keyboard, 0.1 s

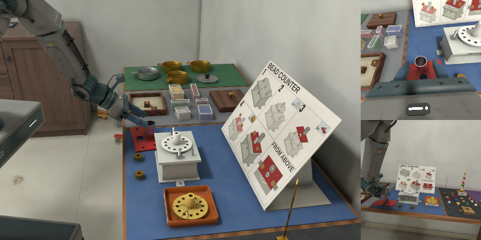R -116 557 998, 80 59 12, 16 0 -99, 61. Camera 636, 1 49 87, 100 -2 0

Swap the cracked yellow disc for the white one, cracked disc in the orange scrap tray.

> d5 f7 w1
